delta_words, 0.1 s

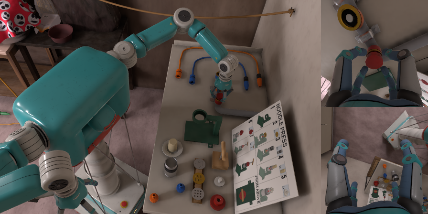R -226 771 267, 0 100 0, 52 0 85, 126, tips 0 -73 123, 72 0 123, 0 72 123, -72 0 123. L 316 1052 924, 1 100 -1, 99 -1 15, 48, tips 0 31 123, 30 0 123, 0 -30 123, -31 0 123. Base. Camera 1147, 1 78 63, 100 -1 0

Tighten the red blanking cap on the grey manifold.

R right 0m500500500 L left 1 up 1 ccw 28 close 1t500500500i499500500m500501500r501500500
